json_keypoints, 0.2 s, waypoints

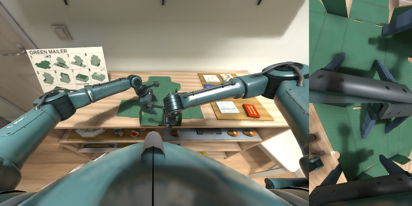R 411 -74 49, 39 -3 -92, 92 -3 39, 109. L 506 -9 18, -3 -50 -87, -100 7 0, 89. Base. Head -1 50. Camera 104 -1 512, 65 -1 -76, -1 -100 0
{"right": {"points": [364.0, -70.0, 159.4, 351.8, -71.9, 23.8, 470.0, -76.1, 74.2]}, "left": {"points": [510.0, 51.0, 122.1, 451.7, -4.7, 17.8, 560.6, -12.7, 18.3]}, "base": [0.0, 0.0, 0.000], "head": [-0.009, 0.864]}

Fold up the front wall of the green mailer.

{"right": {"points": [396.9, -69.9, 175.8, 372.1, -71.5, 42.1, 493.9, -76.8, 80.7]}, "left": {"points": [507.4, 49.5, 108.0, 448.8, -4.6, 2.9, 557.9, -13.1, 3.5]}, "base": [-0.1, 0.1, 0.000]}
